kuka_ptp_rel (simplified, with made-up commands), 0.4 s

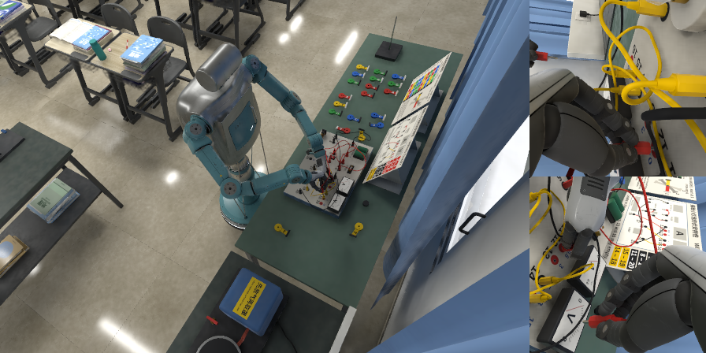R joints 64 27 -61 79 61 -53 -41, 612 -99 188, 44 -12 -89, 26 97 0, 5, tips 16 35 124, 24 54 125, 7 56 126. L joints 42 15 -53 70 38 -26 -48, 607 35 71, 65 3 -76, -24 96 -17, 1, tips 14 -36 124, 23 -47 124, 8 -57 126. Torso joints 378. Base. Camera 926 -857 1607, -35 41 -84, 86 49 -12

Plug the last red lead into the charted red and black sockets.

R: PTP_REL {A1 -0.07, A2 0.07, A3 -0.02, A4 0.21, A5 -0.12, A6 0.00, A7 0.16}
R: GRIP(0.0)
L: PTP_REL {A1 0.05, A2 0.13, A3 0.42, A4 1.17, A5 -0.68, A6 -1.11, A7 0.71}
L: GRIP(22.0)
L: SET_thumb({thumb_x -1.5, thumb_y 24.1, thumb_z 6.5})
L: SET_index({index_x 1.6, index_y -21.0, index_z 3.5})
L: SET_middle({middle_x 0.1, middle_y -19.5, middle_z 4.3})
